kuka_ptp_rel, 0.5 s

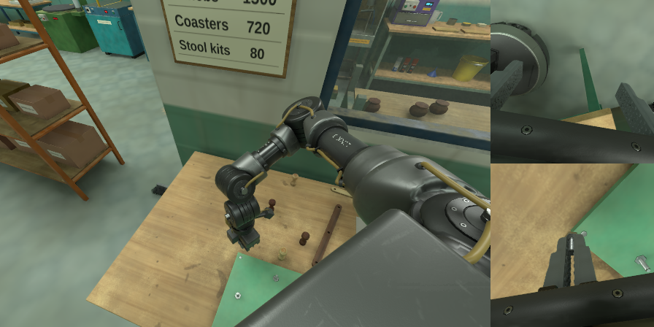R joints 76 26 -114 118 -68 -25 85, 369 -186 88, 0 0 -100, -100 -8 0, 6. L joints 93 74 -122 125 -65 -16 -125, 330 450 163, 0 0 -100, 99 13 0, 110. Torso joints 891. Base. Camera 119 -42 767, 59 -36 -72, -52 -85 0

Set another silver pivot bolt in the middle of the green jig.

R: PTP_REL {A1 -3.20, A2 -11.12, A3 1.36, A4 -4.67, A5 -2.96, A6 -0.60, A7 11.48}
R: GRIP(0.0)
L: PTP_REL {A1 0.04, A2 -0.14, A3 0.01, A4 0.11, A5 -0.10, A6 -0.03, A7 0.26}
